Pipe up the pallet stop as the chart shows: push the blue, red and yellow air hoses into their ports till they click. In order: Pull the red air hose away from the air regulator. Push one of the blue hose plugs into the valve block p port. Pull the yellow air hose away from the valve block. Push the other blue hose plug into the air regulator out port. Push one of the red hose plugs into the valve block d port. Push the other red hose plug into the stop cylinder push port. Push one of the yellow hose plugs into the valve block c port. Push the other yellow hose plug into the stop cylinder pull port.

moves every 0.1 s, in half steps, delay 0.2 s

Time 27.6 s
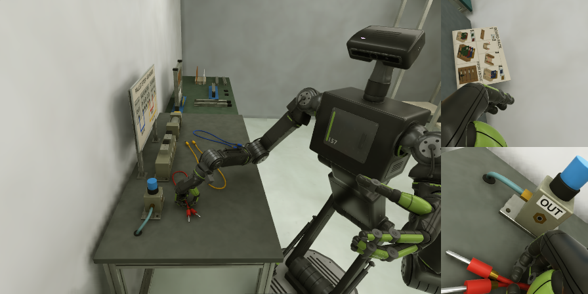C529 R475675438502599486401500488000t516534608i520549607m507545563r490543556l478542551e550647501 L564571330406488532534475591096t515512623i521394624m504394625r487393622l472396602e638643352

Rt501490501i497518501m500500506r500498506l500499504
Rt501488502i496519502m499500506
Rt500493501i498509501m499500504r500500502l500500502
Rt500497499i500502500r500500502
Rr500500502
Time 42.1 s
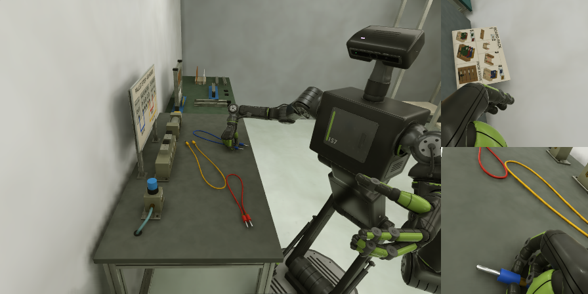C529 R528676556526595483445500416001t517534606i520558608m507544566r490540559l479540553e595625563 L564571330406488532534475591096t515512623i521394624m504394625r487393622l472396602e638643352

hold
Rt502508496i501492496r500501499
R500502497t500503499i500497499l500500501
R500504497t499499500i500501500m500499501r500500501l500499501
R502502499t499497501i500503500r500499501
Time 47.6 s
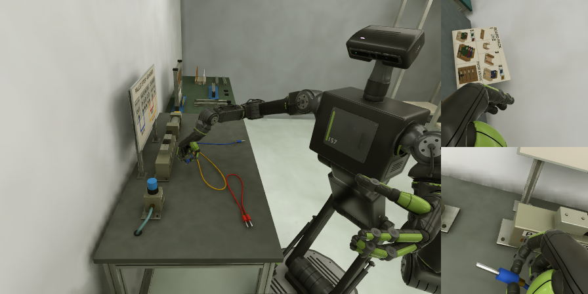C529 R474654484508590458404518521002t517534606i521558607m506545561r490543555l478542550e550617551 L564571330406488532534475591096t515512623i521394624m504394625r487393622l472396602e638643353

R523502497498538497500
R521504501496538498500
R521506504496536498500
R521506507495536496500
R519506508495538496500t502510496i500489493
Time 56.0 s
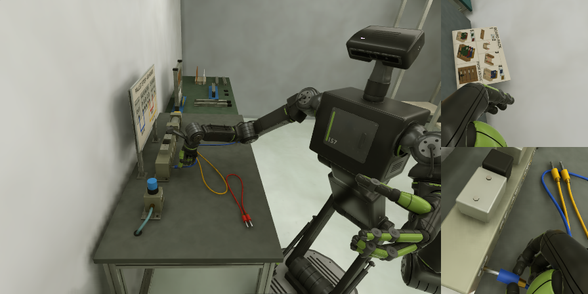C529 R461666487468588465500537593002t517534606i518559607m506545563r490543556l478542551e539633520 L564571330406488532534475591096t515512623i521394624m504394625r487393622l472396602e638643352

Rt503514493i503484489
R490494497t503517491i501482487
R488496497t505519490i503481486
R486496498t505521488i504479484
R489496499
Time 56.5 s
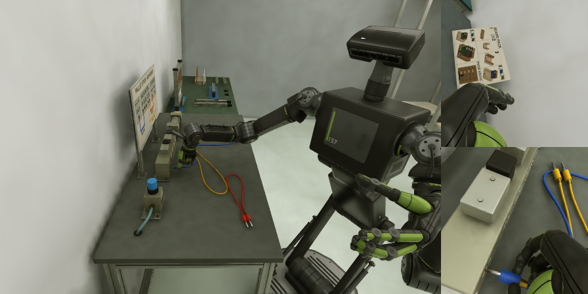C529 R460666487468588465500537593002t516535606i519559607m506545563r490543556l478542551e539632519 L564571330406488532534475591096t515512623i521394624m504394625r487393622l472396602e638643352

hold
R493494501t505520489
hold
hold
R489494499
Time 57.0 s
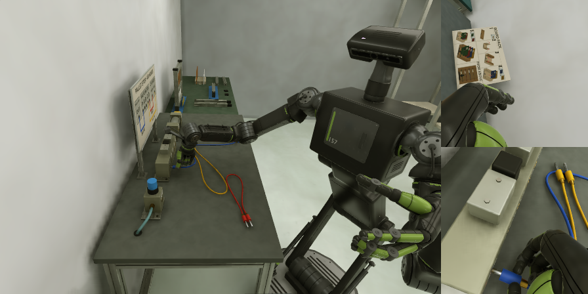C529 R459666487468588465500537593002t516535606i519559607m506545563r490543556l478542551e538632518 L564571330406488532534475591096t515512623i521394624m504394625r487393622l472396602e638643352

R480496498e487488493
R475496497
R473494498t505520487i504480487
R473494498
R476494498
hold
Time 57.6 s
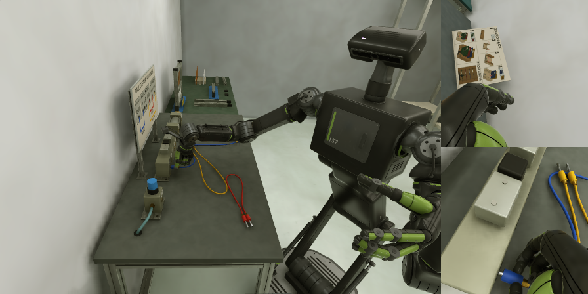C529 R456666487468588465500537593001t515536605i518559607m506545563r490543556l478542551e536630516 L564571330406488532534475591096t515512623i521394624m504394625r487393622l472396602e638643352

hold
hold
hold
R493494501
R498496501
R504496505
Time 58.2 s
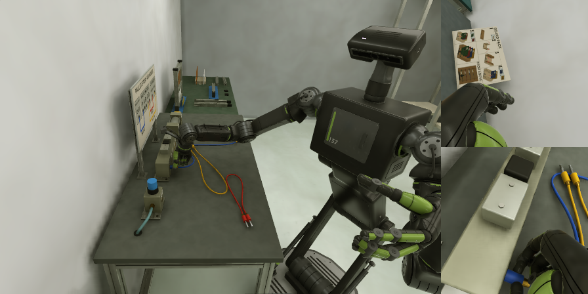C529 R455666487468588465500537593001t514537605i518560608m506545563r490543556l478542551e536630516 L564571330406488532534475591096t515512623i521394624m504394625r487393622l472396602e638643352

R509496505
hold
Rt504518488i504481487
R505496504500502500500t503516490i503483489
Rt504517489
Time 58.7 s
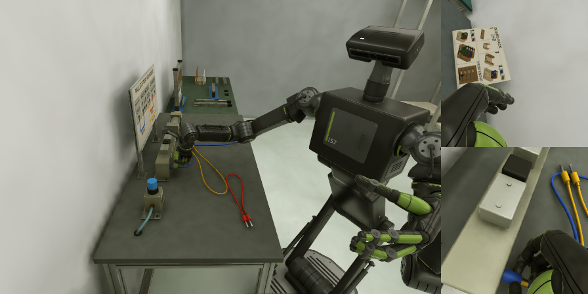C529 R455666487467588464499537593001t516536606i519559608m506545563r490543556l478542551e537631518 L563571330406488532534475591096t515512623i521394624m504394625r487393622l472396602e638644352

Rt504519487i504481487
Rt503516490i503484490
R505496504t501506497i501494497
Rt500499500i500501500
R508494504t500497500i500503500
R506494505t500495500i499505500
R505494504t500490499i499513500m500499505r500498504l500498503
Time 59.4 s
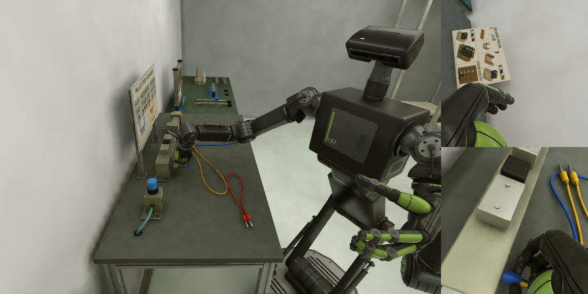C529 R456666487467588465500537593003t516534606i519560608m506545563r490543556l478542551e537631518 L564571330406488532534475591096t515512623i521394624m504394625r487393622l472396602e638644352

R505490504t501488501i499510500m500498507l500499503
R509482505t501492501i499506500m500498507r500498507l501498506
R515472506t501497501m500500506r500500504l501499503
R531454507m500500505r500500502l501498504
R541436501500498500500t500501500r500500502
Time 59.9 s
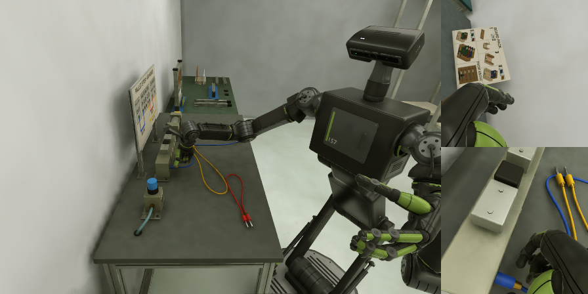C529 R457663489467588465500537593020t516522607i517571608m506543570r490541561l478540555e537630520 L563571330406488532534475591096t515512623i521394624m504394625r487393622l472396602e638644352

R539430472500492500500r500500502l500499502
R530434444503484500500r500500502l500500502e478474492
R515452445507470502500r500500502e478468502
R505470464508458504500e490476513
R500482480505452504500r500499501
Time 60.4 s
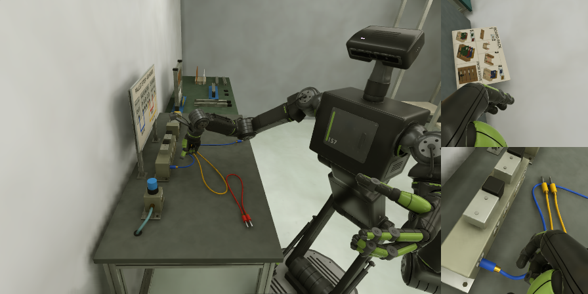C529 R466647482469588463491536593019t517523607i517571608m506543574r490541564l478539559e535626522 L564571330406488532534475591096t515512623i521394624m504394625r487393622l472396602e638643353

R499482488504452505500
R498486497505452506500
R494490505505452509500
R491492512503452508500
R489496519503452508500
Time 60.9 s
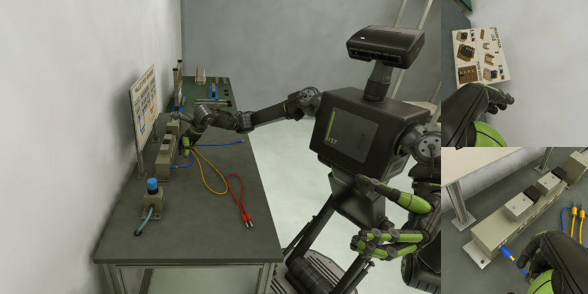C529 R466643478482589459450528582019t517523607i517571608m506543574r490540566l478539559e537622530 L564571330406488532534475591096t515512623i521394624m504394625r487393622l472396602e638643353

R487498523502450509500
R485500527500452510500
R485504532499452508500
R485506537499452508500e524470547
R488504540499452508500
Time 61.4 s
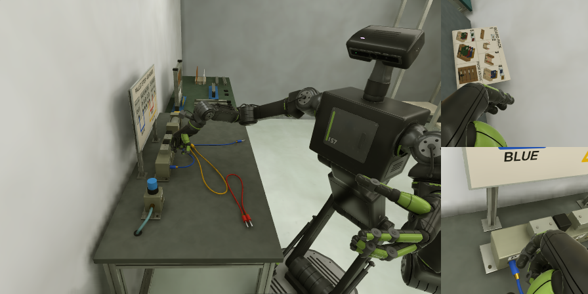C529 R462643483494589455416520551019t517523607i517571608m506543574r490540566l478539559e542617543 L564571330406488532534475591096t515512623i521394624m504394625r487393622l472396602e638643353

R491504540497452510500
R492508542497452510500
R493510546496452508500
R498512552495452509500
R504512558495450509500
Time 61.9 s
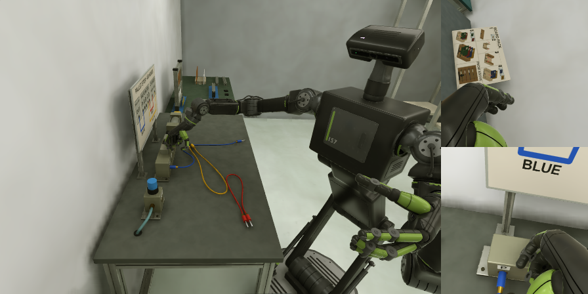C529 R459645494507589454401512509019t517523607i517571608m506543574r490540566l478539559e547611551 L564571330406488532534475591096t515512623i521394624m504394625r487393622l472396602e638643353

R512514561493450508500
R519516564492452506500
R532522577492454506500
R543524588492458506500
R553530593495474504500
